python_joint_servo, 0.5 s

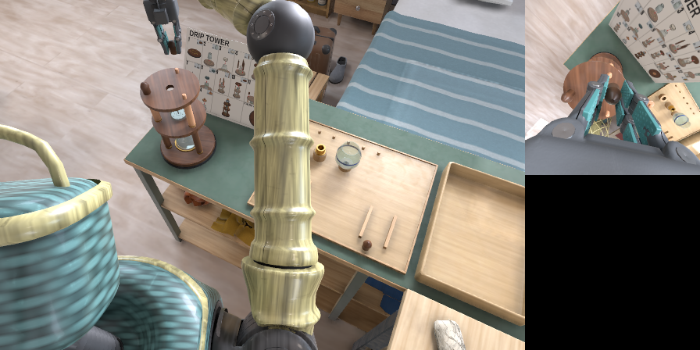R joints 121 3 56 61 133 82 38, 884 93 409, -1 0 -100, 11 -99 0, 23. Torso joints 688. Camera 1 -215 1065, 54 3 -84, 3 -100 -2
arm.servo_j([2.115, 0.060, 0.971, 1.064, 2.328, 1.434, 0.660])
arm.gripper.move(0.023)
torso.move(0.688)

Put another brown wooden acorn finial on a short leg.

arm.servo_j([2.074, 0.053, 0.959, 1.090, 2.305, 1.369, 0.684])
arm.gripper.move(0.000)
